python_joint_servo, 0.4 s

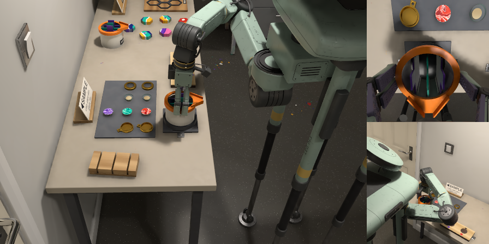R joints 90 103 -61 140 -62 95 -117, 496 -71 89, 6 -1 -100, -12 -99 0, 104. Torso joints 595. Base. Camera 645 861 886, -12 -72 -69, -99 15 2
arm.servo_j([1.571, 1.800, -1.065, 2.451, -1.087, 1.666, -2.048])
arm.gripper.move(0.104)
torso.move(0.595)
base.move(0.000, 0.000, 0.000)

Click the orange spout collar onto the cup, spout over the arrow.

arm.servo_j([1.545, 1.805, -1.103, 2.423, -1.066, 1.683, -2.054])
arm.gripper.move(0.095)
